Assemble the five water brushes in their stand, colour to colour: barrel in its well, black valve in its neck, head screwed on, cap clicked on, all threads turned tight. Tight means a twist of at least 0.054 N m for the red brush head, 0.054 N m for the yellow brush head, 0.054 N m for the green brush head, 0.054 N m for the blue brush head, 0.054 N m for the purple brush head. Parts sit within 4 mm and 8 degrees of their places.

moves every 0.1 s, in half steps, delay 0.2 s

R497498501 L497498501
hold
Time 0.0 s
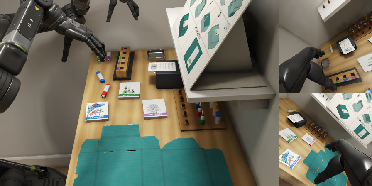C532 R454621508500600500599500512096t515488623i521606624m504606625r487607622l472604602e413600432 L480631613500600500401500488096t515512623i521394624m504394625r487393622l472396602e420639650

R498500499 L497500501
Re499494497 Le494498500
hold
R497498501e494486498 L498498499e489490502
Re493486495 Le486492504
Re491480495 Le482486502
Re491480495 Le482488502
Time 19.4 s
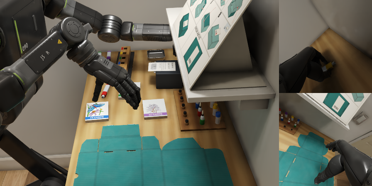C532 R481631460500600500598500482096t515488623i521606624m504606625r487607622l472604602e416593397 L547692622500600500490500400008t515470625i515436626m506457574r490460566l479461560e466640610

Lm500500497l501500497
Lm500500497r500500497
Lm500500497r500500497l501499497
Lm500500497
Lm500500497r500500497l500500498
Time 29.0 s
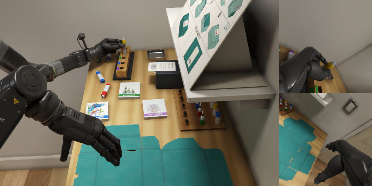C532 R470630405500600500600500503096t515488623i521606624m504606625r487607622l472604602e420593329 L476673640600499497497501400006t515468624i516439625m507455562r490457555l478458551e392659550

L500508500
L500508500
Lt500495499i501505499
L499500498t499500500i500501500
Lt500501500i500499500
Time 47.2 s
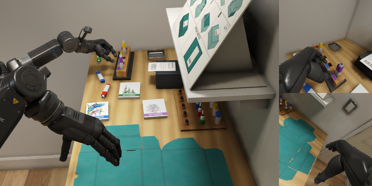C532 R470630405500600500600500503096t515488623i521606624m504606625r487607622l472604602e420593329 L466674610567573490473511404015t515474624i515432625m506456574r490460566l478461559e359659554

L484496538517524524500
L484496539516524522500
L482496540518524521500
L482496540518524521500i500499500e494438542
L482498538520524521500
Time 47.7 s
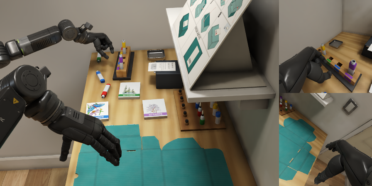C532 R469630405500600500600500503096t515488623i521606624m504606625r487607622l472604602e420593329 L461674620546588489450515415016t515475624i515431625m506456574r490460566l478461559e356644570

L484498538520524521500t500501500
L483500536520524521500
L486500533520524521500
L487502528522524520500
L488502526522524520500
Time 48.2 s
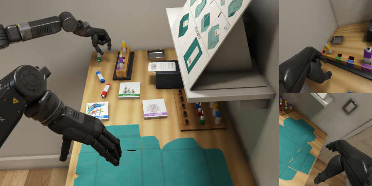C532 R469630405500600500600500503096t515488623i521606624m504606625r487607622l472604602e420593329 L456674631527596497430518431017t515476624i515431625m506456574r490460566l478461559e356630579

L487502524522522520500
L487502524524524519500
L488502521523524517500
L490504519522524515500t500501500
L489504517522524515500
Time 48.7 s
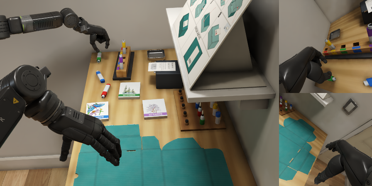C532 R470630405500600500600500503096t515488623i521606624m504606625r487607622l472604602e419593329 L451675639510599512414515451017t515476624i515431625m506456574r490460566l478461559e358622583

L488504515523524517500
L488504515525524517500
L489506512524526515500
L489506512524526513500
L489510512522524514500
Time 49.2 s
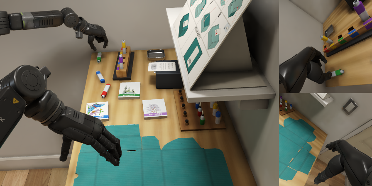C532 R470630405500600500600500503096t515488623i521606624m504606625r487607622l472604602e419593329 L447677645500594533403509477018t515477624i515431625m506456574r490460566l478461559e359618585

L491518510519520512500
L494522506516516509500
L497514503510510505500
hold
hold
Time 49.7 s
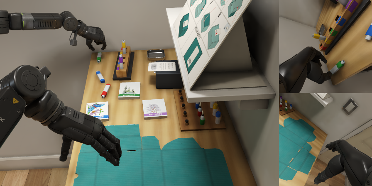C532 R469630405500600500600500503096t515488623i521606624m504606625r487607622l472604602e419593329 L445681648499587548400501495018t515477624i515431625m506456574r490460566l478461559e359618585

hold
hold
hold
L501498496
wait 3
L501512497501502502500
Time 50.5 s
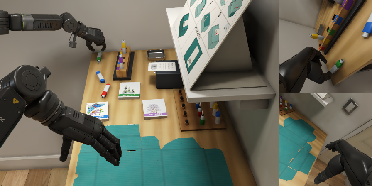C532 R470630405500600500600500503096t515488623i521606624m504606625r487607622l472604602e419593329 L445682648499587550400501497018t515477624i515431625m506456574r490460566l478461559e359618585

L502528499
L503536501500502500500
L502534499500502500500
L501530497
L501526497
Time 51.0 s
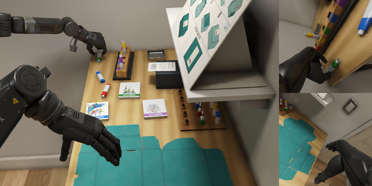C532 R470630405500600500600500503096t515488623i521606624m504606625r487607622l472604602e419593329 L445688648499587550400500498018t515477624i515431625m506456574r490460566l478461559e361620584

L501514497
hold
hold
Lt500498500i499502500
Lt500492500i500508500
Lt500489500i500511500
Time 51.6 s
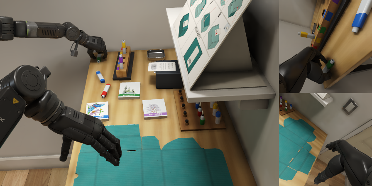C532 R470630405500600500600500503096t515488623i521606624m504606625r487607622l472604602e419593329 L445692648499587550400500498018t515477624i515431625m506456574r490460566l478461559e363623583

Lt500490500i500506500
Lt500497500i501506500
Lt501500499i501505498
Lt501495498i502510497m500500498r500500498l501500498
Lt501490497i502512496m500500497r500500497
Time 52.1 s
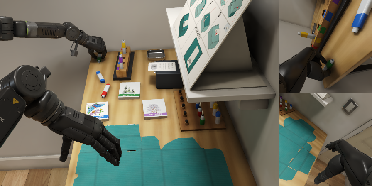C532 R469630405500600500600500503096t515488623i521606624m504606625r487607622l472604602e419593329 L445692648499587550400500498006t515469625i515438626m506456574r490460566l478461559e363623583

Lt501488497i501510497m500500497l501499497
Lt501488497m500500497r500500497
Lt501490497i501508497m500500497r500500497l501500498
Lt501494499i501505499m500500497l500500498
Lt501495499i501504499m500500497r500500497l500500498
Lm500500497r500499498
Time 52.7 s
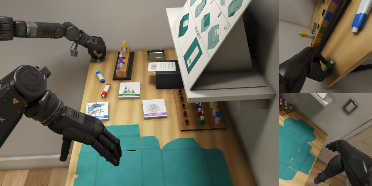C532 R469630405500600500600500503096t515488623i521606624m504606625r487607622l472604602e419593329 L445692648499587550400500498006t515469624i516440625m506456570r490460562l479460556e363623583

L500492500l500499499
L501478497t500494498r500498499e494480508
L501468497
L501466497t500495499
L499476498
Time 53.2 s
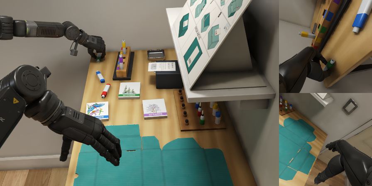C532 R470630405500600500600500503096t515488623i521606624m504606625r487607622l472604602e419593329 L445691648499587550400500498007t515469624i516440626m506456566r490459559l478459554e362622584

L500486500
hold
hold
hold
hold
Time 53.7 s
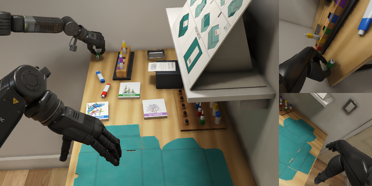C532 R470630405500600500600500503096t515488623i521606624m504606625r487607622l472604602e419593329 L445686648499587550400500498007t515469624i516439626m506456566r490458559l479459553e361619585

Le497520491
Le498542484
Le501554478
L501498497e503550478
Le504532486
hold
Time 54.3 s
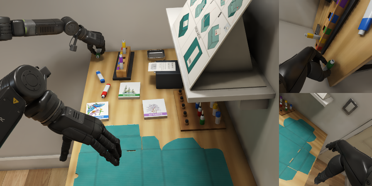C532 R469630405500600500600500503096t515488623i521606624m504606625r487607622l472604602e419593329 L445686648499587550400500498007t515469624i516439626m506456566r490458559l479459553e361625582

hold
Lt502495499m500500501r500500501
hold
hold
L510488492492492490500
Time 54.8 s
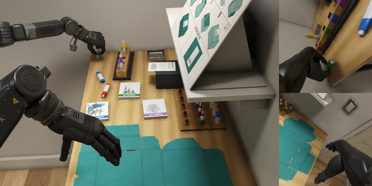C532 R470630405500600500600500503096t515488623i521606624m504606625r487607622l472604602e419593329 L445686648499587550400500498007t516469624i516439626m506456567r490458559l479459554e361629580

L518480485484482480500
L524476483481478475500
L524476483479478478500
L524476483479478476500
L522478484479478476500
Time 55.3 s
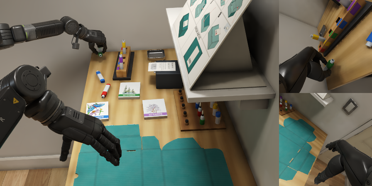C532 R470630405500600500600500503096t515488623i521606624m504606625r487607622l472604602e419593329 L448683646504591542401510488007t516469624i516439626m506456567r490458559l479459554e361632579

L520478484479478476500
L520478484479480476500
L520480484479480476500t499495499l500501500
L520480484479478476500
L521478486479478476500
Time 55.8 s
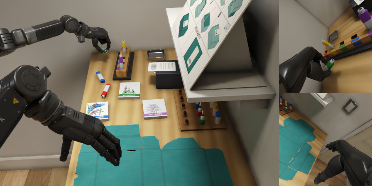C532 R470630405500600500600500503096t515488623i521606624m504606625r487607622l472604602e420593329 L455678642518595526410526466007t516469624i516439626m506456567r490458559l479459554e361637576

L521480486477480478500
L522480484477480476500
L520480484477480476500
L520482484477480476500
L520482484479482476500t501494499
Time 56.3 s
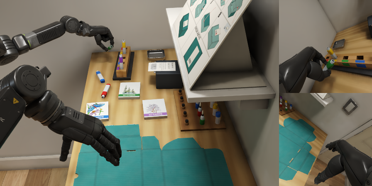C532 R470630405500600500600500503096t515488623i521606624m504606625r487607622l472604602e420593329 L461673637537592510427535441007t515469624i516439626m506456567r490458560l478460554e364644571

L520484484477480476500
L518484485477480476500
L517484488477480478500
L517486488476480479500
L515488488476480479500
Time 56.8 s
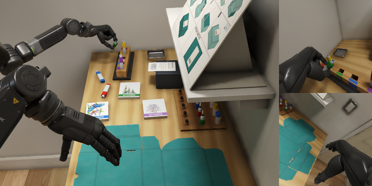C532 R470630405500600500600500503096t515488623i521606624m504606625r487607622l472604602e420593329 L466669634553585500445535424006t515469625i516439626m506456567r490458560l478460554e368650566

L513488489476480479500
L513490489476480479500
L514490491476480479500
L512492492476480479500
L512494492476480479500
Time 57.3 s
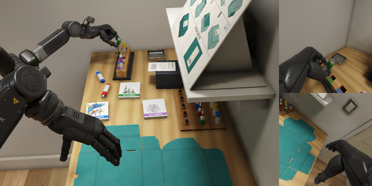C532 R470630405500600500600500503096t515488623i521606624m504606625r487607622l472604602e420593329 L471666631571570494468523408006t515469625i516439626m506456567r490458560l478460554e376658557

L511498490476478479500
L509500490476480481500
L507508491478482485500
L506514494483486487500
L504512494490492491500
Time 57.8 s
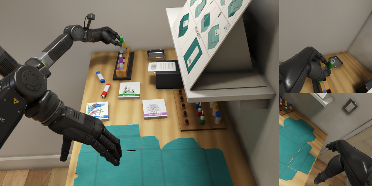C532 R470630405500600500600500503096t515488623i521606624m504606625r487607622l472604602e420593329 L474665629583556494487507401006t515469625i516439626m506456567r490458560l478460554e383662549

L502502499497496497500
hold
hold
L499498498
L499500496
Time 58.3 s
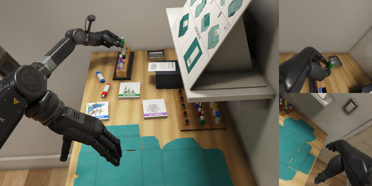C532 R470630405500600500600500503096t515488623i521606624m504606625r487607622l472604602e420593329 L475667628586550495495500400006t515469625i516439626m506456567r490458560l478460554e386663545

L497504497
L497508497501498497500
L497508497
L499508498
L499508498
L501510497
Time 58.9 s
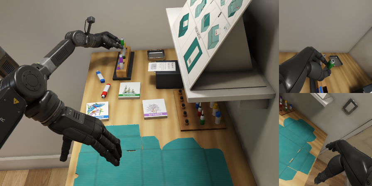C532 R470630405500600500600500503096t515488623i521606624m504606625r487607622l472604602e420593329 L475669628587549496495500400006t515469625i516439626m506456567r490458560l478460554e386664544

L501510497
L500508500
L500510500
L500510500
L499508498
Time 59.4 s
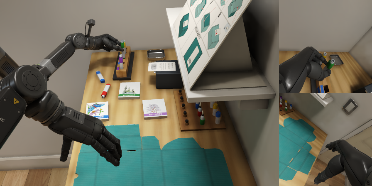C532 R470630405500600500600500503096t515488623i521606624m504606625r487607622l472604602e420593329 L475671628587549496495500400006t515469625i516439626m506456567r490458560l478460554e385665544

L499508498
L499508498
L499508498
L499508498
L500508500
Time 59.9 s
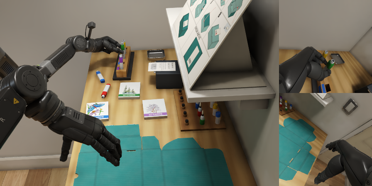C532 R470630405500600500600500503096t515488623i521606624m504606625r487607622l472604602e420593329 L475674628587549496495500400006t515469625i516439626m506456567r490458560l478460554e385665543

L500510500
L500506500t501497499i500502499
L499502498t499500500i500501500
Lt500501500i500499500
Lt500502500i500499500
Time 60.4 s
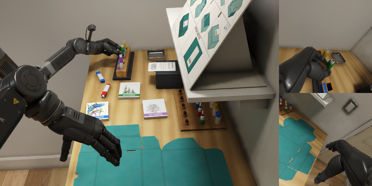C532 R470630405500600500600500503096t515488623i521606624m504606625r487607622l472604602e420593329 L475677628587549496495500400007t516469625i516439626m506456567r490458560l478460554e385665543

Lt500502500i500498500
Lt500503500i500497500
Lt500504500i499495500m500500502r500500502l500500502
Lt500503500r500502503l500500503
Lt500501500m500500502r500502504l500500503
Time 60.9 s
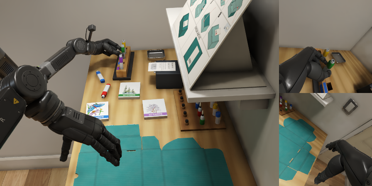C532 R470630405500600500600500503096t515488623i521606624m504606625r487607622l472604602e420593329 L475677628587549496495500400011t515472625i516436626m506456567r490458560l478460554e385665543

Lm500500502r500502503
Lm500500502r500500502l500500502
Lm500500502r500500502
Lm500500502l501501502
Lm500500502
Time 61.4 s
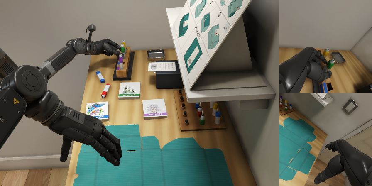C532 R470630405500600500600500503096t515488623i521606624m504606625r487607622l472604602e420593329 L475677628587549496495500400015t515474625i515432626m507456571r490460564l478460558e385665543

hold
L497496499501500502500m500500502
L483490495506506506500
L468484488513512512500
L465484480521516516500
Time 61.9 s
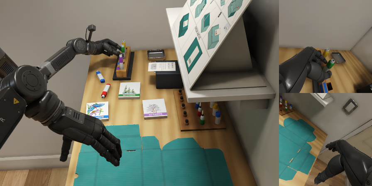C532 R470630405500600500600500503096t515488623i521606624m504606625r487607622l472604602e420593329 L475677628587550496495500400015t515474625i515432626m507456573r491460566l479461559e385665543

L474488473524520519500
L479492471524522521500
L483492470524522521500
L485494469524522521500
L488496466524522519500
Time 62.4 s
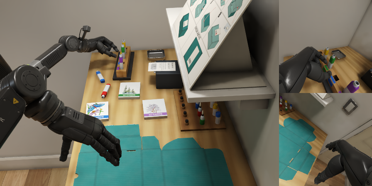C532 R469630405500600500600500503096t515488623i521606624m504606625r487607622l472604602e420593329 L467675623577563494480516403015t515474625i515432626m507456574r491460566l479461559e372665546

L489494464524524519500
L490496461524524519500t500501500i500499500
L490496459524524521500
L491498457524524521500
L494496453524524519500
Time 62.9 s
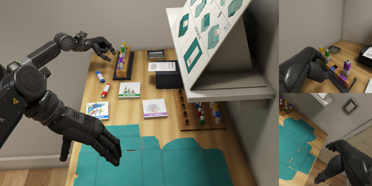C532 R470630405500600500600500503096t515488623i521606624m504606625r487607622l472604602e420593329 L463674613562579496454531417015t515475625i515432626m507456574r491460566l479461559e359662550

L495496451524524519500
L495498451524524519500
L497500450524524519500t500501500
L499500449524524519500
L500500447524524519500i500499500
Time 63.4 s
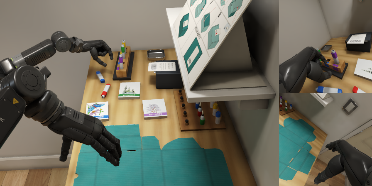C532 R469630405500600500600500503096t515488623i521606624m504606625r487607622l472604602e420593329 L460674602548588502434537434016t515475625i515431626m507456574r491460566l479461559e353659553

L501500449523524522500
L500500451523524522500
L500502453524524519500
L501504455524524519500
L502504457524524519500
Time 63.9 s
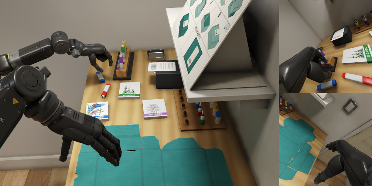C532 R469630404500600500600500503096t515488623i521606624m504606625r487607622l472604602e420593329 L459675589531594514414534461017t515476625i515430626m507456574r491460566l479461559e348654558

L502502459524522519500t500501500
L501502461522522520500
L502502463523524522500
L501504466523524522500
L501506468524524519500
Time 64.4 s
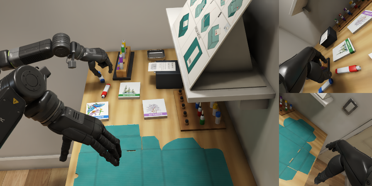C532 R469630404500600500600500503096t515488623i521606624m504606625r487607622l472604602e420593329 L459676579520594528405525484018t515476625i515430626m507456574r491460566l479461559e349650562

L502508470522524520500
L502510470522524520500
L501518474519522517500
L499522479515516514500
L500516489509510507500
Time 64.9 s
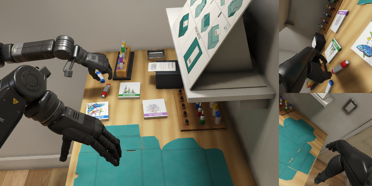C532 R470630404500600500600500503096t515488623i521606624m504606625r487607622l472604602e420593329 L459679571510588546401506511018t515477625i515430626m507456574r491460566l479461559e355643570

L501506496503504503500
hold
hold
L500514500
L502530499
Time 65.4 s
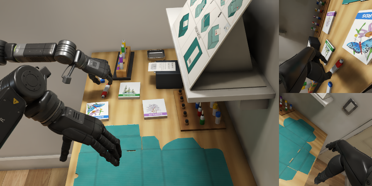C532 R470630404500600500600500503096t515488623i521606624m504606625r487607622l472604602e420593329 L459682569509586550402500518018t515477625i515430626m507456574r491460566l479461559e356643571

L502538499498500501500
L502534499
L500532500
L500526500
L500514500
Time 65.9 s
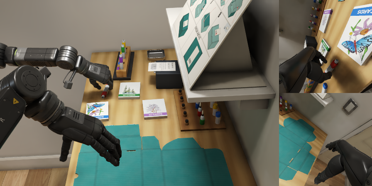C532 R470630404500600500600500503096t515488623i521606624m504606625r487607622l472604602e420593329 L459689569509587549402500518018t515477625i515430626m507456574r491460566l479461559e356646569

hold
hold
Lt500496500i500504500
Lt500490500i500510500
Lt500497499i500504499
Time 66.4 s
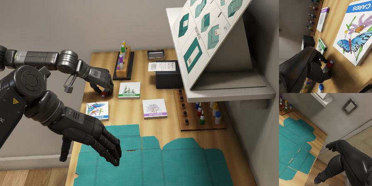C532 R469630404500600500600500503096t515488623i521606624m504606625r487607622l472604602e420593329 L459692569509587549402500518018t515477625i515430626m507456574r491460566l479461559e355647567

Lt501492498i501508498m500501498r500499499l500500499
Lt501493498i501507498m500500497r500500497l500500498
Ll500500497
Lm500500497r499500497
L502500499m500500497r499500497l500499498
